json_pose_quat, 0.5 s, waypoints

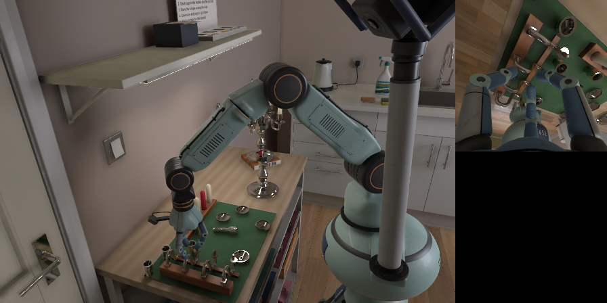R 454 276 105, 0 -4 -100, 1 -100 4, 32, tips 0 -35 147, 16 10 147, -16 9 147. Base. Camera 34 921 775, 36 -83 -43, -92 -38 -4
{"arm": {"position": [0.454, 0.276, 0.105], "rotation": [0.019, 1.000, 0.006, -0.002], "gripper": 0.032, "thumb": [0.000, -0.035, 0.147], "index": [0.016, 0.010, 0.147], "middle": [-0.016, 0.009, 0.147]}, "base": [0.000, 0.000, 0.000]}

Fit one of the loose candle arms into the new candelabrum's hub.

{"arm": {"gripper": 0.042, "thumb": [0.000, -0.050, 0.146], "index": [0.016, 0.010, 0.146], "middle": [-0.016, 0.009, 0.146]}}
